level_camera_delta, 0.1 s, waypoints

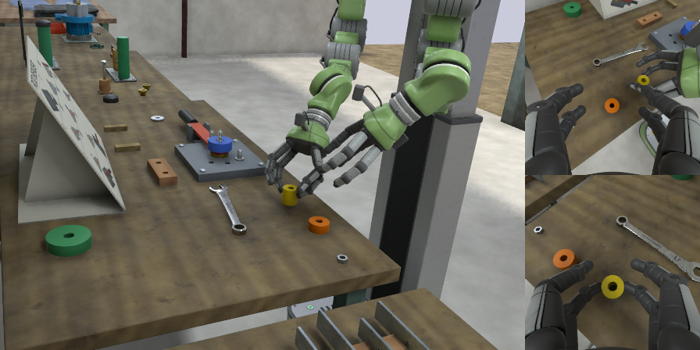R 88 483 1072, -34 72 -61, -87 0 49, 52, tips 18 -34 146, 18 34 147, -18 22 145, -18 -22 145. L 164 387 978, -67 74 11, 17 0 99, 81, tips 19 48 147, 18 -50 147, -18 -49 147, -18 49 147. Base. Camera 1424, 3 39 92, 100 -7 0

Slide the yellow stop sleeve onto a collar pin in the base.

R491477516500500500501t500500500i500500500m500483493r500517493 L490523501500500500482t500492500i500509500m500509500r500491500 B501500500
